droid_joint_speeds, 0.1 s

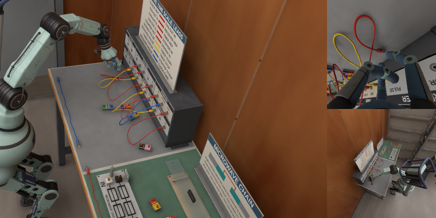R joints -32 29 85 -34 52 41, 538 233 67, 33 -22 -92, 94 21 29, 31, tips 0 28 103, 18 11 146, -18 11 147. Torso joints 218. Base. Camera -18 -1400 1418, 36 64 -68, 92 -36 16

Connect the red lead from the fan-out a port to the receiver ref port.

[0.02, 0.20, -0.09, -0.11, 0.13, -0.02, 0.78, 0.000, 0.000, 0.000, 0.000, 0.000, 0.000, 0.000, 0.000, 0.000, 0.000, 0.000, 0.000, 0.00]
